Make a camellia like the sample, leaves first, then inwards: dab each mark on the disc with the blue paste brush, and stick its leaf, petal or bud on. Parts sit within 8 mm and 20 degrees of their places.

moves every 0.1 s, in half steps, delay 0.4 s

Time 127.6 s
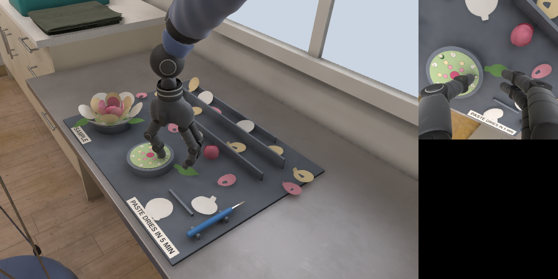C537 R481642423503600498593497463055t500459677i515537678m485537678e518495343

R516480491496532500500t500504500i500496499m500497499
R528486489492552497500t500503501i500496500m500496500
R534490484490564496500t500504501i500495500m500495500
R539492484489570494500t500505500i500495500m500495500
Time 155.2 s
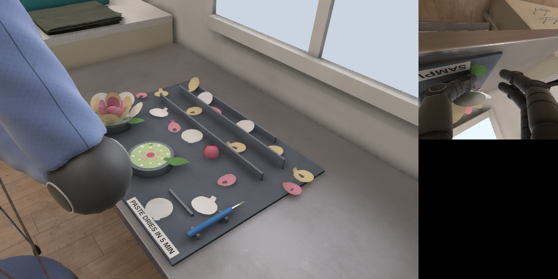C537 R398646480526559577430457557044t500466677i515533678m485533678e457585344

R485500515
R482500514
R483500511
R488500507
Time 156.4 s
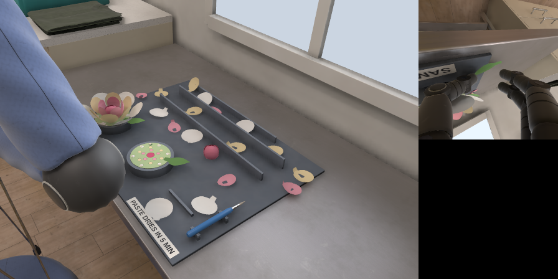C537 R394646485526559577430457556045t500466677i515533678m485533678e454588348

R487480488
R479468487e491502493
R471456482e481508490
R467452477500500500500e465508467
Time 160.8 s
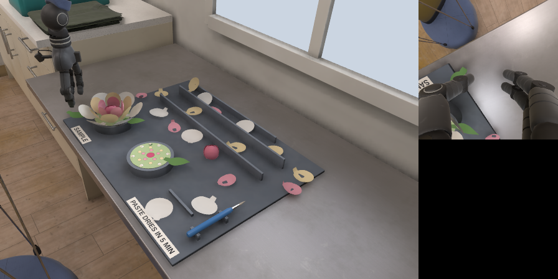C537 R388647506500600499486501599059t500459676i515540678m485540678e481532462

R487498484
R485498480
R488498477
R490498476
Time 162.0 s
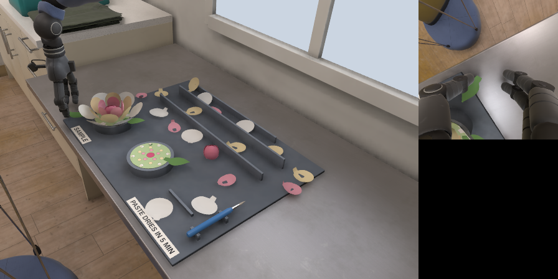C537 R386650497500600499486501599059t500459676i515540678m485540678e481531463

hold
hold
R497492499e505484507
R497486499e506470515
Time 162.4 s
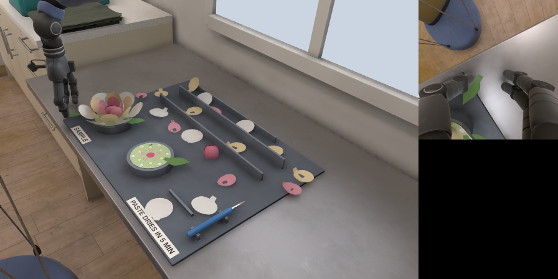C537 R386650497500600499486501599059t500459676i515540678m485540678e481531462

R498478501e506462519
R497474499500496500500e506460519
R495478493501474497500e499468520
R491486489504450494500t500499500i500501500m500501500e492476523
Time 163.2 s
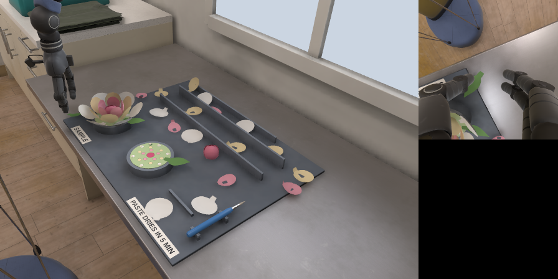C537 R385645496502600500474500597059t500459676i515540678m485540678e482522468

R486502482500418485500
R487502484498418484500
R486504482497420482500
R488504481496420480500t500499500i500501500m500501500e453488543
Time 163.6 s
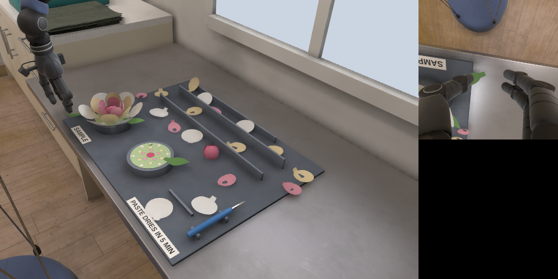C537 R384645493507600505431501572060t500458676i515541678m485541678e476519475

R486504482494420479500e448486547
R487504484494422479500e445486546
R487506484492430480500
R489506485492438481500
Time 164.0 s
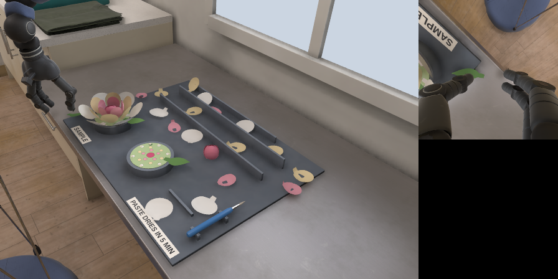C537 R381646489514598511402513513061t500457676i515541678m485541678e468516484

R491504489494454485500
R493504492496468491500
R496502495498482494500
R497500497498492496500
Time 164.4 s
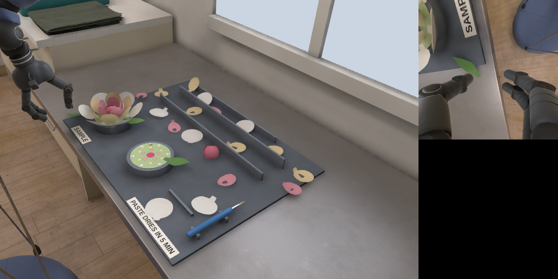C537 R379647486521596516412526459062t500457676i515542678m485542678e456513493

hold
hold
hold
R496510502
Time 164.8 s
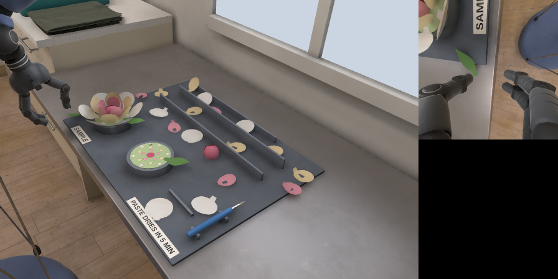C537 R379648484523596519425529441062t500457676i515542678m485542678e450514497

R497522503
R499524503
R498520501
R497514499
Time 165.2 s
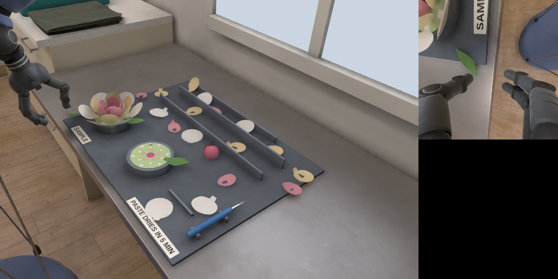C537 R379648484523596518425530441062t500457676i515542678m485542678e449514497

R497508499
R497504499
Re506496500
R497502497498500501500
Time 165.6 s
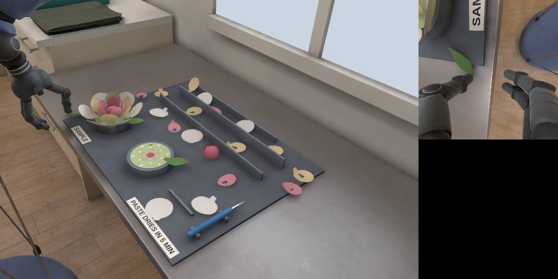C537 R379654485523596518425530441062t500457676i515542678m485542678e449517496

Rt500500501
Rt500501501
hold
hold
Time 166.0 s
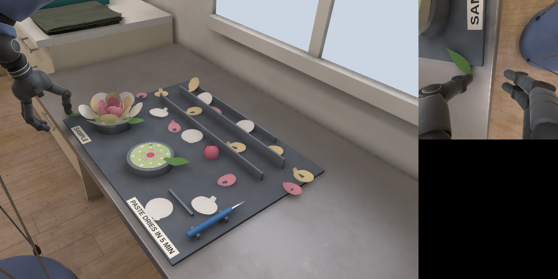C537 R379654485523595518425530441063t500456676i515542678m485542678e448518496

Rt500502500
hold
Rt500503500
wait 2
Rt500503500
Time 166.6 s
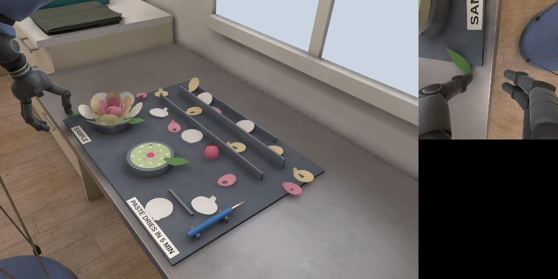C537 R378654485524595518425530441064t500455677i515542678m485542678e448518496

hold
hold
Rt500504500
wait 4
Rt500504499
hold
hold
R497500499
hold
R496500502
R494500502t500503500
R492500507
R489500511
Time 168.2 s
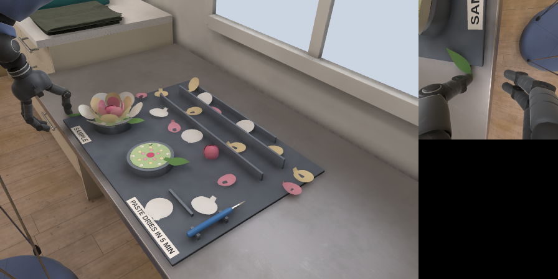C537 R378654485524595518425530441063t500456676i515542678m485542678e448518496

R485500517t500501501
R482498520t500500501
R481498523t500498500
R479500524t500498500
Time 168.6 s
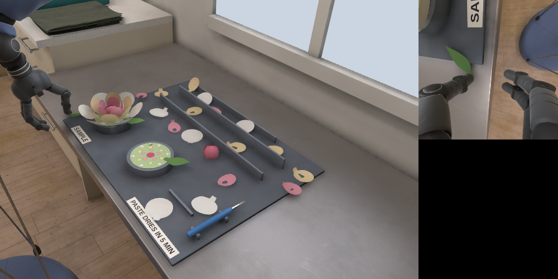C537 R378654486523596518425530441061t500458676i515542678m485542678e448518496

R478500524t500498500
R478500526
R480500525t500499500
R483500522
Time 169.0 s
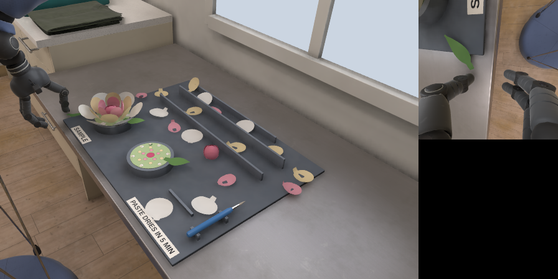C537 R375655490523596518425529441061t500459677i515542678m485542678e446518497

R485500517
R487500512
R492500507
hold
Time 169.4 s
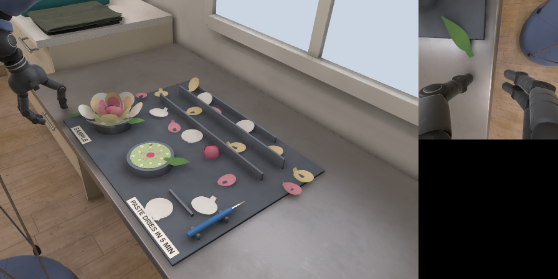C537 R371655495523596517425529441063t500457677i515542678m485542678e442518499

hold
R497500499
hold
R497496499t500498500i500502500m500502500
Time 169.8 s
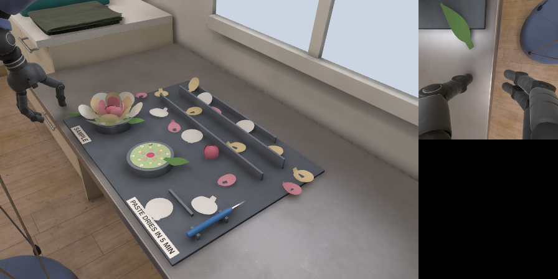C537 R369655498523596518425529441063t500456677i515542678m485542678e440518500

R495490498
R497484493500496500500t500495500i500505500m500505500
R504480483502490499500t500497500
R510480472504484498500t500495500i500506500m500506500
R518486460505476496500
R524492453505470496500t500494500i500506500m500506500
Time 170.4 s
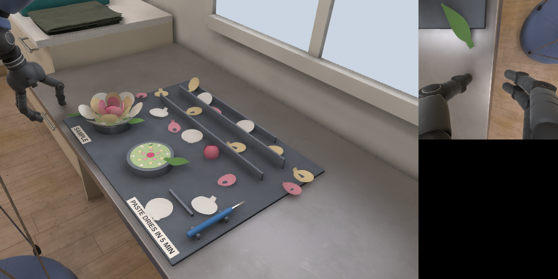C537 R368654498523596518425529441066t500454677i515543678m485543678e440518500

R528498452505468496500t500496500e528492489
R530502451507468495500t500495500i500506500m500506500
R530508453507468495500i500504500e544512471
R526514459505474496500e561530454
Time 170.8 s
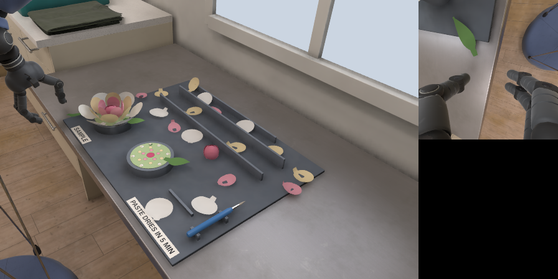C537 R371651493522595522433531433076t500450677i515549678m485548678e442515500

R520516470501484497500e560530452
R510514483502492499500t500499500e546526460
R501510493e535524464
R498506496500500500500e529524466
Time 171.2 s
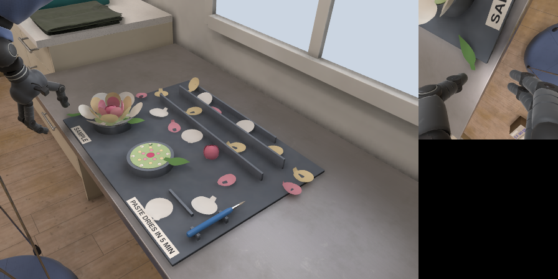C537 R378652482518593532453537420088t500444677i515555678m485555678e448516497

R497502499e527520470
R497502499e521512478
Re513504488
hold
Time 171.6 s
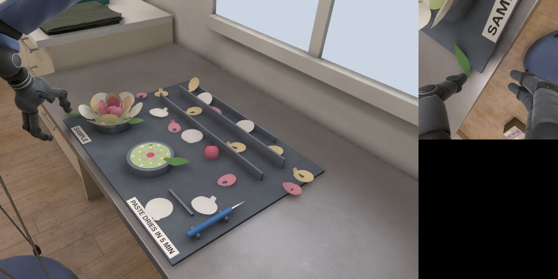C537 R381655480516593534458538418089t500443677i515555678m485555678e457523488

hold
hold
hold
R498500496
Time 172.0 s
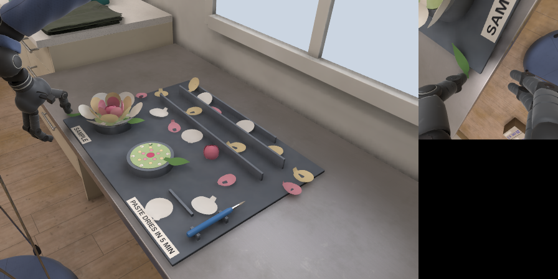C537 R381656479516593534458537417089t500443677i515555678m485555678e461526484

hold
R497500499
R496500500
hold
hold
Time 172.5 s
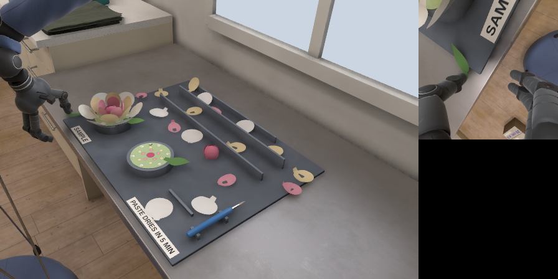C537 R381656479516593534458537417089t500443677i515555678m485555678e461526484

R497500499
R496500502
R493500505
R490498508
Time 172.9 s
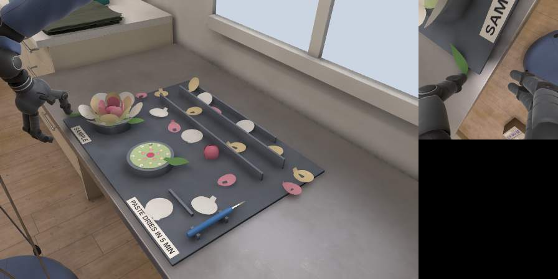C537 R381656479516593534458537417089t500443677i515555678m485555678e461527484

R487498512
R485498515
R482500518
R479500524
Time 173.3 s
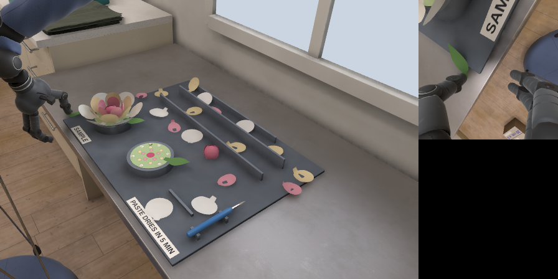C537 R380657480516593534458537417090t500443677i515555678m485555678e460527484

R480498525
R480498525
R478500524
R478500524
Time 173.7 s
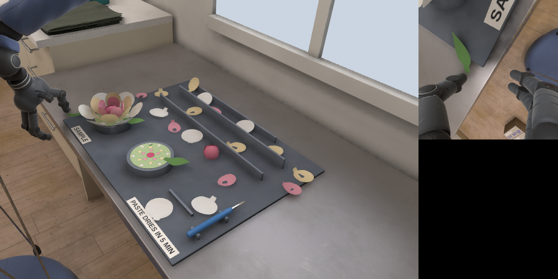C537 R377657484516593534458537417090t500443677i515555678m485555678e458527485

R480498521
R485498517
R490500513
R492500507
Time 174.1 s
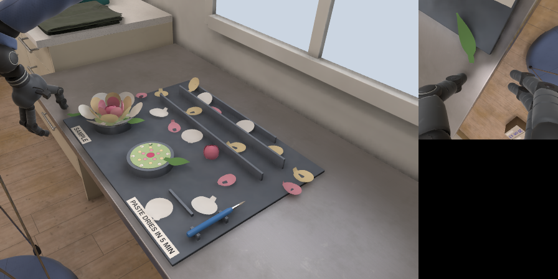C537 R374657488516593534458537417090t500443677i515555678m485555678e455527488

hold
hold
Rt500501500
hold
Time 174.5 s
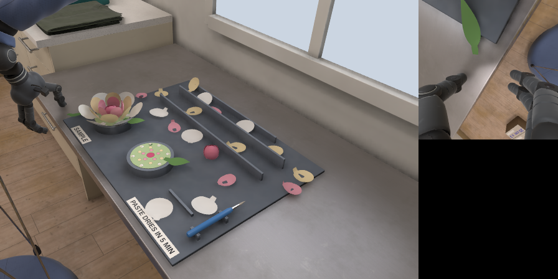C537 R371657493516593534458537418090t500443677i515555678m485555678e452527489

R498494501t500502500i500498500m500498500
R498486501t500504500i500496500m500497500
R499478498496500502500t500504500
R501470491491502504500t500504500i500496500m500496500
R504468483486504508500i500497500
R505470476479504511500t500502500i500498500m500498500
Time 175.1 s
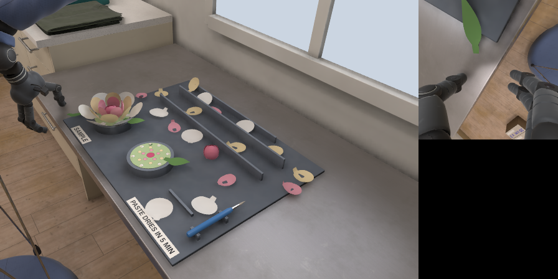C537 R371657493516593534458538418088t500444677i515555678m485555678e452527489

R508474473474506515500t500504500i500497500m500497500
R509478468470506517500t500505500i500495500m500495500e569468463
R514484471470506517500t500505500i500495500m500495500e566470460
R514490475470506517500t500505500i500495500m500495500e562480455
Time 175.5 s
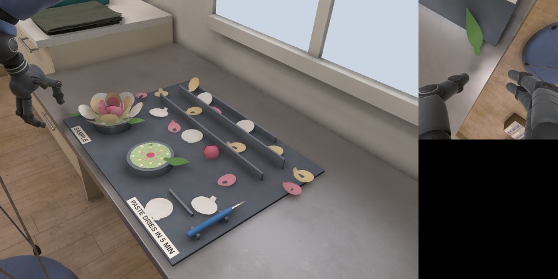C537 R372651490513596526455529416080t500448677i515550678m485551678e456523489

R513498479476504514500t500504500i500496500m500495500
R510506483484502509500i500498500m500498500
R505510487493502505500i500498500m500497500
R501512491t500503500i500498500
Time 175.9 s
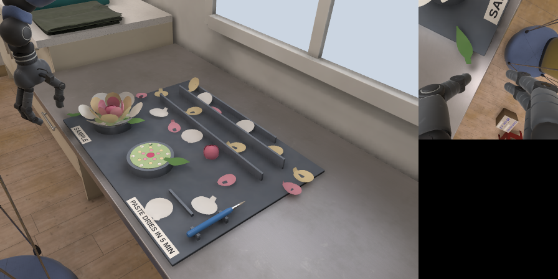C537 R374648484503600505449506414071t500453677i515546678m485546678e469517483

R500510496t500501500i500499500m500499500
R497506499
R498504501
hold
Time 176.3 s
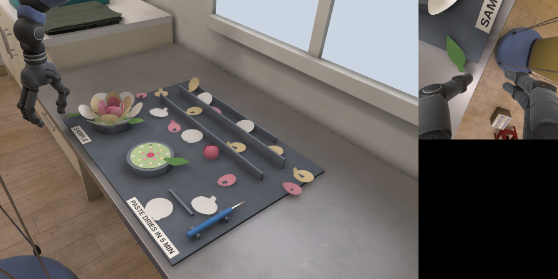C537 R376649480497600496447495415064t500456677i515543678m485543678e476517476

Rt500499500
hold
hold
R502500504
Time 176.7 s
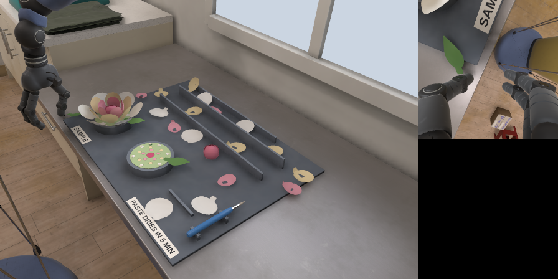C537 R376651480497600496447495415062t500458676i515542678m485542678e476518475

R507500506t500498500
R509500507
R510500509
R510500509t500498501
R511500511
R511500511
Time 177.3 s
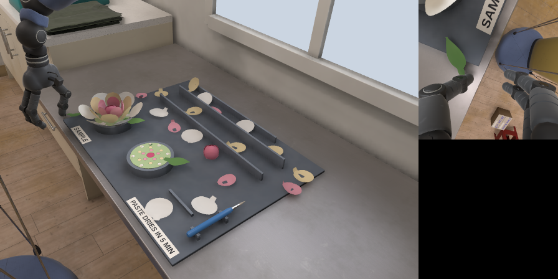C537 R378651481497600496447495415062t500457676i515542678m485542678e477518475

R511500511
R512500508
R512500508
R510500509t500498500
